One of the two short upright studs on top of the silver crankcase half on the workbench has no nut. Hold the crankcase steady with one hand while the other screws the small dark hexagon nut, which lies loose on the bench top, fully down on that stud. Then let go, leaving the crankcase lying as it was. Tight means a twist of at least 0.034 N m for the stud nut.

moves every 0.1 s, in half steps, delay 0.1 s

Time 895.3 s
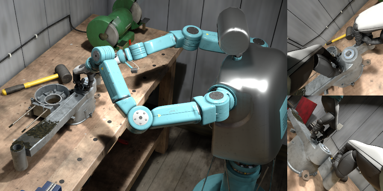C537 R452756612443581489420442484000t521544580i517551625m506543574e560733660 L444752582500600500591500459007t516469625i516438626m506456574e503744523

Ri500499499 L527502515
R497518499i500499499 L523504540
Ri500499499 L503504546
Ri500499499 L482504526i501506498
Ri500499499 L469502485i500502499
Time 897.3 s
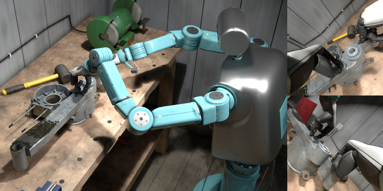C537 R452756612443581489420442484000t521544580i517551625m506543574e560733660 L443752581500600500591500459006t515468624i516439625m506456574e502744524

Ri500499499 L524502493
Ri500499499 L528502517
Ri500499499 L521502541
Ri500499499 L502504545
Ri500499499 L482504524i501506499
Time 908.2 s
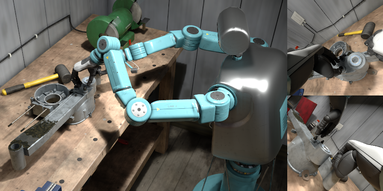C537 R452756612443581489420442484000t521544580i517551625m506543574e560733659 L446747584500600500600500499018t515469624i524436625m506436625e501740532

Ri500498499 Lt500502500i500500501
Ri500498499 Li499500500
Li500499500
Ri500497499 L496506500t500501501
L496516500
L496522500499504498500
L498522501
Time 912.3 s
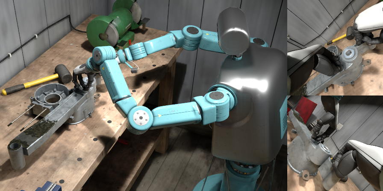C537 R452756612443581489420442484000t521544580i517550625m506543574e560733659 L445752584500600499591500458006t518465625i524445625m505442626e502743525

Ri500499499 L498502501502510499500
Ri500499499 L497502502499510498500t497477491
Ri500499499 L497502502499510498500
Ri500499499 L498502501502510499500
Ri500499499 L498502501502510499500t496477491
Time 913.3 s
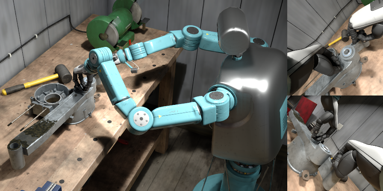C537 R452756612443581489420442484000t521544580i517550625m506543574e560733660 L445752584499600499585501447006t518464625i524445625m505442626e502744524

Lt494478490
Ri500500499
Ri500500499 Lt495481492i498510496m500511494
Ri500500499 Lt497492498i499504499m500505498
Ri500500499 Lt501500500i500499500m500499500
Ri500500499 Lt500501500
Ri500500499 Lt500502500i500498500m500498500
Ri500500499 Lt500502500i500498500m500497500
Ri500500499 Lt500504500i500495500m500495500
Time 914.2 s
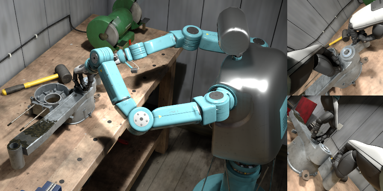C537 R452756612443581489420442484000t521544580i517551625m506543574e560733660 L445752584499600500585501447010t518467625i524442626m505441626e502744524

Ri500500499 Lt499505500i500493500m501495500
Ri500500499 Lt498503500m501497499
Ri500500499 Li500497500m501499499
Ri500500499 Lt498500500
Ri500500499
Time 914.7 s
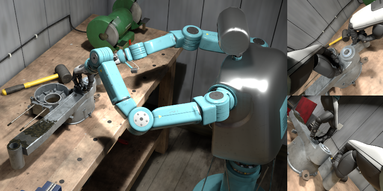C537 R452756612443581489420442484000t521544580i517551625m506543574e560733660 L445752584499600500585501447020t515471625i524436626m506436625e502744524

Ri500500499
Ri500500499 L497496499
L496488497
L496482493
L495480487
Ri500499499 L494482485
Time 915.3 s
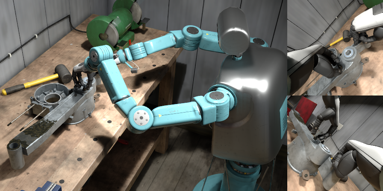C537 R452756612443581489420442484000t521544580i517551625m506543574e560733659 L445748583499600500585501447020t515471625i524436626m506436625e502742524

Ri500499499 L496490489
L497498495
L496500497
Ri500499499
Ri500499499
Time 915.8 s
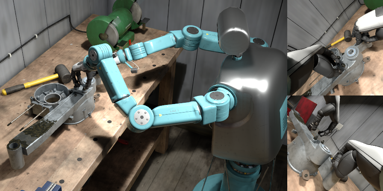C537 R452756612443581489420442484000t521544580i517551625m506543574e560733659 L445746581499600500585501447020t515471625i524436626m506436625e502741524

Ri500499499 Lt500501500i500499500m501499500
Ri500499499 L495502496500498500500t500506500i500493500m501493500
Ri500499499 L492502491t500512500i500488500m500488500
Ri500499499 L485500481499498498500t500516500i500484500m500484500
Ri500499499 L480496472499498498500t500518500i500483500m500483500
Ri500499499 L474494462500496500500t500519500i500482500m500482500
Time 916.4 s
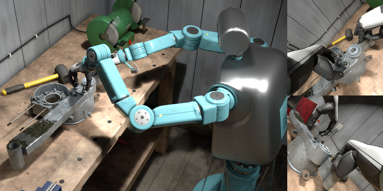C537 R452756612443581489420442484000t521544580i517551625m506543574e560733659 L442746577500600499586500448053t515487625i524419626m507419626e503740523

Ri500499499 L466496452t500518500i500483500m500483500
Ri500499499 L461498446500496500500m500488500
Ri500499499 L460500445500496500500
Ri500499499 L460504445500496500500
Ri500499499 L458508446500496500500
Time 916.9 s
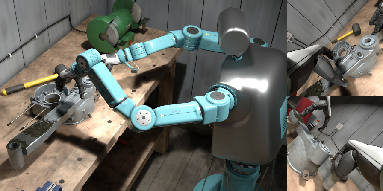C537 R452756612443581489420442484000t521544580i517551625m506543574e560733659 L433745563500600500587500451088t515505625i524402626m507402626e503738521

Ri500499499 L458512446500496500500
Ri500499499 L456514447500496500500
Ri500499499 L460516449500496500500
Ri500499499 L463516454500496500500
L468518460500496500500
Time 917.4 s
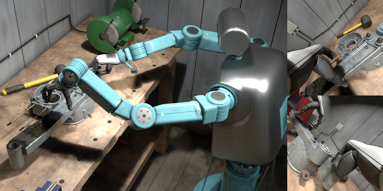C537 R452756612443581489420442484000t521544580i517551625m506543574e560733659 L423748549500600500589500454088t515505625i524402626m507402626e503735522

L473516465498496501500
L480516472
Ri500498499 L484516479500498500500
L488514486
L490508490
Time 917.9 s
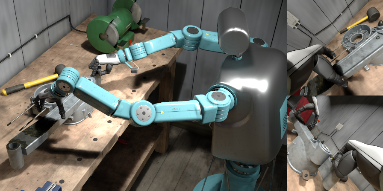C537 R452756612443581489420442484000t521544580i517551625m506543574e560733659 L419752542500600500590500456088t515505625i524402626m507402626e503734523

hold
L497504499
hold
hold
L497508499
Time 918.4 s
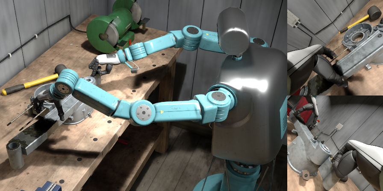C537 R452756612443581489420442484000t521544580i517551625m506543574e560733659 L418752541500600500590500456088t515505625i524402626m507402626e503734523

L497514499
L497520499
L500524500
L500526500
L499526498
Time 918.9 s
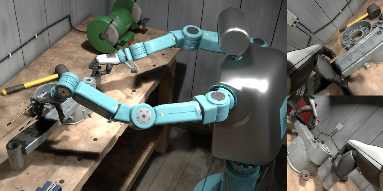C537 R452756612443581489420442484000t521544580i517551625m506543574e560733659 L419757541500600500590500456088t515505625i524402626m507402626e503738521

L503524496
L509522495
L514514492e510512469
L516506491
L519502489
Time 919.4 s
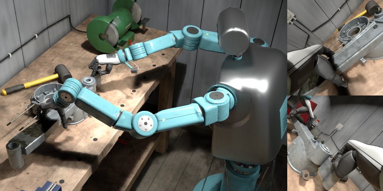C537 R452756612443581489420442484000t521544580i517551625m506543574e560733659 L421761540500600500590500456089t515505625i524400625m507400626e506742514

L521502488
L521502488m500503500
L519502489499500498500i500506501m500504500
L517500490i500507501m500505500
L514500492i500508501
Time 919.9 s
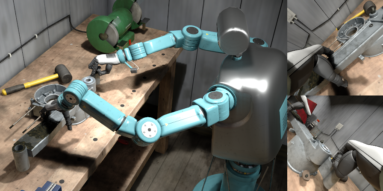C537 R451756612443581489420442484000t521544580i516552626m506543574e560733659 L426761537500600500590500457091t515505625i524398624m506399625e509744508

Ri501496498 L509502492i500508501m500506500
L506500494
Ri501495498 L503500498i500507501m500505500
Ri501495498
Ri501494498 Li500505501
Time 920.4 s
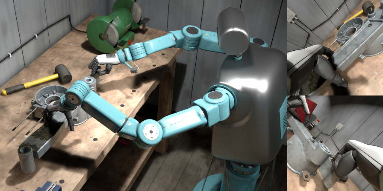C537 R451756612443581489420442484000t521544580i517552626m506543574e560733659 L428761537500600500590499457087t515505625i524403625m506403625e510744507

Li500504502
Ri501494497
R501512497 L496498500m500501501
R501506497i501494497 L492492502
R501492497i501494497 L491480505i499503500m500500501
R502478499 L492466507i499500500m500498500
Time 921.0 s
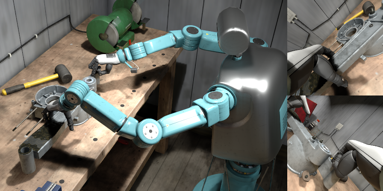C537 R451756612443581489420442484000t521544580i517549625m506543574e560732659 L427759537501600500590499457085t515505625i524406627m506404626e508743509

R504460503i500498499 L499452503i500496499
R509446508 L511442499
R519438517 L526434492
R527438524 L537432493
R529446527 L539440492i500499500
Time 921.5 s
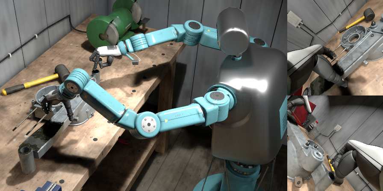C537 R454743614444582489420442484000t521544580i518544623m506543574e562724664 L430745536500600500590500457087t515505625i524402626m506402626e508736511

R528458525 L535452492
R521474518 L527466494
R513484511 L517480497
R506494506 L506492499
hold
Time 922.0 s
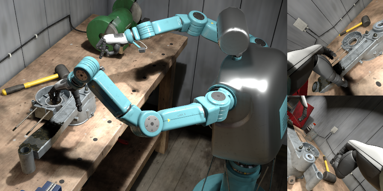C537 R460735619443582489420442484000t521544580i518544623m506543574e565719671 L437735535500600500590500457088t515505625i524401626m506402626e509733509

hold
L500500500
hold
hold
hold
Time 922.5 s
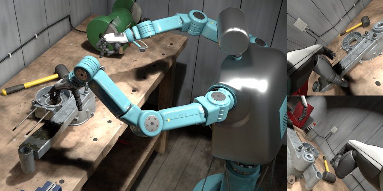C537 R460735619444582489420443484000t521544580i518544623m506543574e565719671 L437734535500600500590500457088t515505625i524401626m506402626e509733509

hold
hold
hold
hold
hold
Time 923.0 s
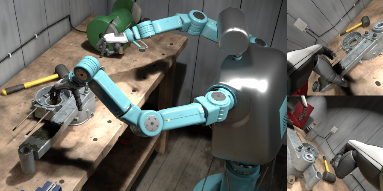C537 R460735619444582489420443484000t521544580i518544623m506543574e565719671 L437734535500600500590499457088t515505625i524401626m506402626e509733509

done
